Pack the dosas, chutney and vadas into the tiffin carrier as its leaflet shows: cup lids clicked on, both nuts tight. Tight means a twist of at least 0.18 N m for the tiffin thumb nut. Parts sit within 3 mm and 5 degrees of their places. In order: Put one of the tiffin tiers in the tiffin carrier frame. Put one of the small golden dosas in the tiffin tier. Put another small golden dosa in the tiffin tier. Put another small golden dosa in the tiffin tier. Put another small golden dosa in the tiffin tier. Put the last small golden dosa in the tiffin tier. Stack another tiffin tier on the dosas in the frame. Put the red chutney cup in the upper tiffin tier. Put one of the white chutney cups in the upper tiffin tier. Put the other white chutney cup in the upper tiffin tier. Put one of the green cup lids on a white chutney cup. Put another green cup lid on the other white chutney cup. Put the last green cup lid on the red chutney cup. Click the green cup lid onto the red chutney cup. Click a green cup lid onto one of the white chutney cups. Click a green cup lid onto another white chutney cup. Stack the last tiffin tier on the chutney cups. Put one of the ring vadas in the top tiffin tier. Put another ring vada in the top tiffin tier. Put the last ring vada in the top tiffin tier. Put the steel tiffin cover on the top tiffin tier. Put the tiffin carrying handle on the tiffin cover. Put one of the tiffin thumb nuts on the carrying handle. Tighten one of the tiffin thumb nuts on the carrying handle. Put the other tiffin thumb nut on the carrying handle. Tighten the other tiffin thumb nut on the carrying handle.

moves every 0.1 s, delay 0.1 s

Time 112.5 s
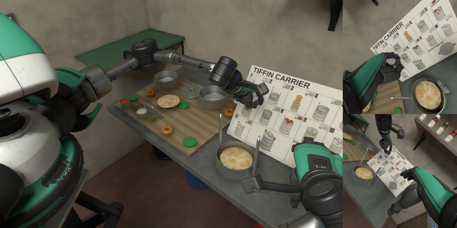C537 R556605331514592536534461586096t515488623i521606624m504606625r487607622l472604602e468599275 L548620405505600505429507430000t533422594i529390621m506460564r490462559l478463555e470581447

L479543480
L479541481e503511497
L482536483e504509495
L486526487e503507496
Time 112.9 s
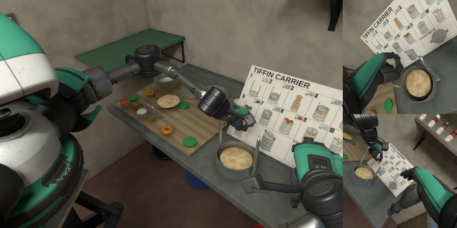C537 R556606331514592536534461586096t515488623i521606624m504606625r487607622l472604602e468599275 L540637397505600505429507430000t533422594i529390621m506460564r490462559l478463554e471586447

L491518491
L496508496
L498503499
hold
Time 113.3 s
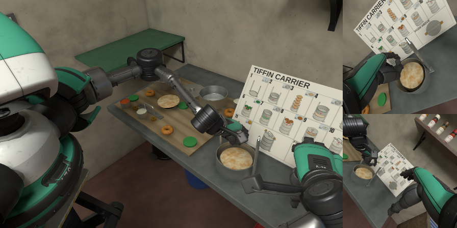C537 R556605331514592536534461586096t515488623i521606624m504606625r487607622l472604602e468599275 L536645393505600505429507430000t533422594i529390621m506460564r490462559l478463554e472589445

hold
L498505499
L497512499
L497521499
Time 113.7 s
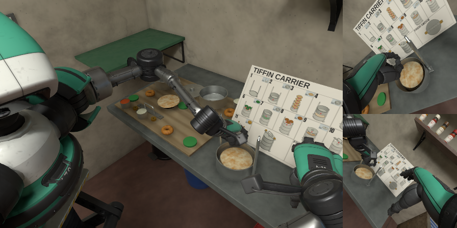C537 R556605331514592536534461586096t515488623i521606624m504606625r487607622l472604602e468599275 L536646393505600505429507430000t533422594i529390621m506460564r490462559l478463554e472589445

L498527500
L499530500
L499529500
L500522500e501505498
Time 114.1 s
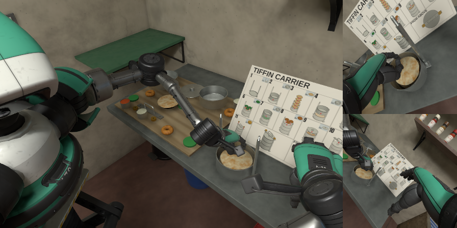C537 R556606331514592536534461586096t515488623i521606624m504606625r487607622l472604602e468599275 L535657392505600505429507430000t533422594i529390621m506460564r490462559l478463554e472593444

L500515500
L500507500
hold
hold
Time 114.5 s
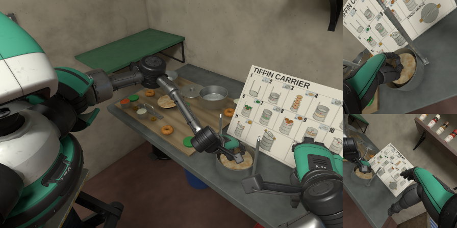C537 R556605331514592536534461586096t515488623i521606624m504606625r487607622l472604602e468599275 L535663392505600505429507430000t533422594i529390621m506460564r490462559l478463554e473595443

hold
L499503500
L499506500
L499508501
L500507501
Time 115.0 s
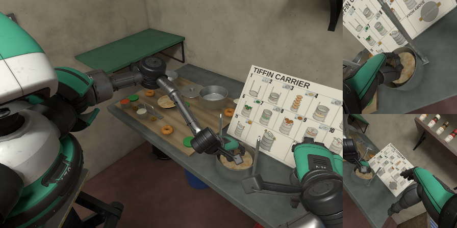C537 R556605331514592536534461586096t515488623i521606624m504606625r487607622l472604602e468599275 L535664393505600505429507430000t533422594i529390621m506460564r490462559l478463554e473596443

Li500501501
L499502500
L498501499
L498501498
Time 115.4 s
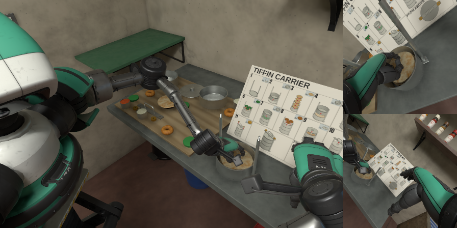C537 R556605331514592536534461586096t515488623i521606624m504606625r487607622l472604602e468599275 L535666393505600505429508430000t533422594i529389621m506460564r490462559l478463554e473596443

L497501498
L497501497i500503501
L496501497
Li500504502
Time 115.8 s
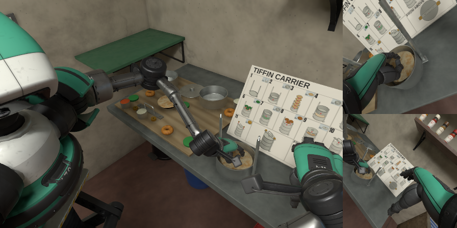C537 R556605331514592536534461586096t515488623i521606624m504606625r487607622l472604602e468599275 L534666392505600505429508430000t533422594i529388620m506460564r490462559l478463554e473597443

L497501498i500505502
L498500499
L499496499i499506502
L499491500
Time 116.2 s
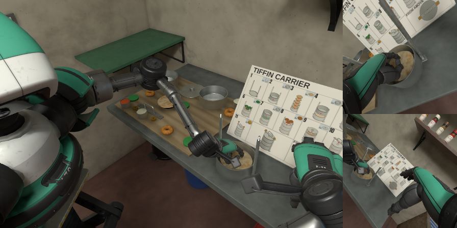C537 R556605331514592536534461586096t515488623i521606624m504606625r487607622l472604602e468599275 L534665391505600505429508430000t533422594i529389621m506460564r490462559l478463554e473597443

L499483500
L500475500i500499500
L501468500i500497499e499486504
L500467500
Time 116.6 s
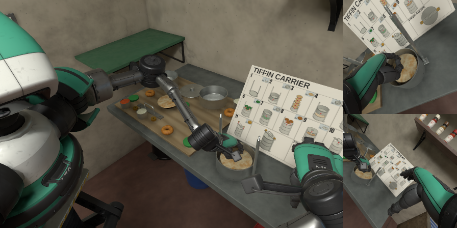C537 R556605331514592536534461586096t515488623i521606624m504606625r487607622l472604602e468599275 L533658391505600505429507430000t533422594i529392622m506460564r490462559l478463554e472595444

L500471500
L500480500
L500489500
hold
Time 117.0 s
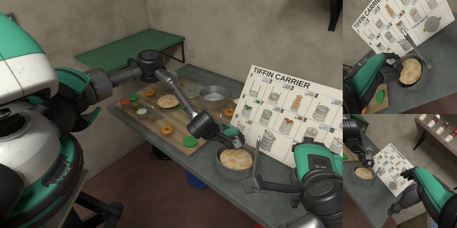C537 R556605331514592536534461586096t515488623i521606624m504606625r487607622l472604602e468599275 L534648391505600505429507430000t533422594i528391622m506460564r490462559l478463554e472590445

hold
hold
L500494500
L500485500
L500473500
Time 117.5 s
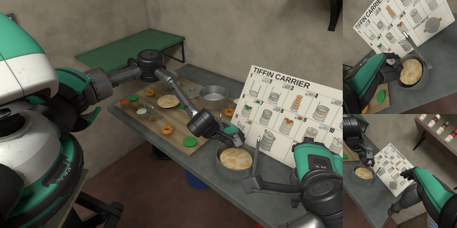C537 R556606331514592536534461586096t515488623i521606624m504606625r487607622l472604602e468599275 L534646391505600505429507430000t533422594i528391622m506460564r490462559l478463554e472590445

L500464500
L500457500e499484501
L499454500e499481500
L499456500e499483500
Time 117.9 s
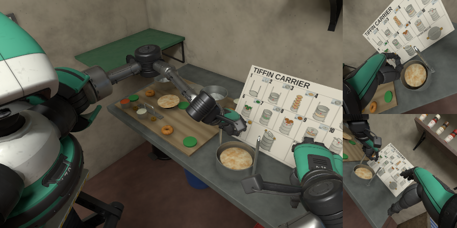C537 R556606331514592536534461586096t515488623i521606624m504606625r487607622l472604602e468599275 L534631391505600505429507430000t533422594i528391622m506460564r490462559l478463554e471585446

L500462500e500485498
L500473500500500500500e500492499
L501481500e500494499
L500492500
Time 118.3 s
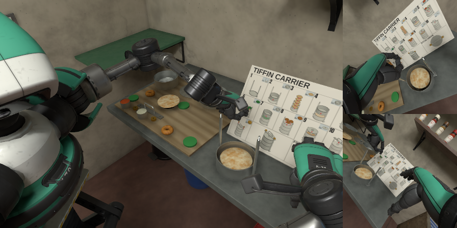C537 R556605331514592536534461586096t515488623i521606624m504606625r487607622l472604602e468599275 L533617391505600505429507430000t533422594i528391622m506460564r490462559l478463554e471579445

hold
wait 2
Lt500502503m500500501
Lt498515516i499501501m500502513
Lt493545531i497502502m499490541r500500501l501499501
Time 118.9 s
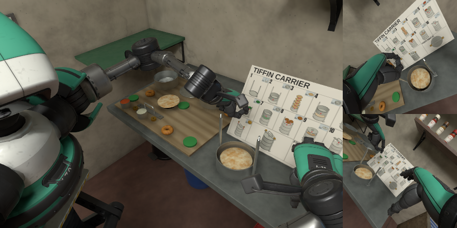C537 R556605331514592536534461586096t515488623i521606624m504606625r487607622l472604602e468600275 L534616391505600505429507430000t533423596i528390622m506460565r490462559l478463554e471579445

Lt487571528i496503503m500459556r500499503
Lt486570513m500436544r500498506l501499504
L499499500t488548498m502445519
Lt494523495i499501500
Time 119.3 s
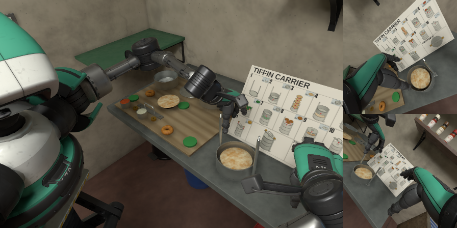C537 R556605331514592536534461586096t515488623i521606624m504606625r487607622l472604602e468600275 L534616391505600505429507430080t520497627i524394624m505412626r490461563l479462557e471579445

Lm501490499
Lr500499501l500499501
hold
Lt499494501i500499500m500501500
L497500506500503500500t499488501i500504500m500507500
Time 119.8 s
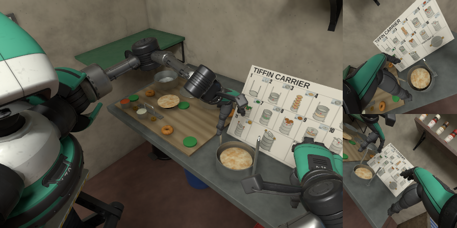C537 R556605331514592536534461586096t515488623i521606624m504606625r487607622l472604602e468600275 L533615391505600505429507430096t515512623i523399626m507394625r490460565l478461559e471579445

L493500515500507501500t500485501i500509500m500512500
L486499529500511502500t500488500i500510499m500512500
L481499540500515502500t500488500i500509499m500512500
L477499548501518502500t500487500i500510500m500512500
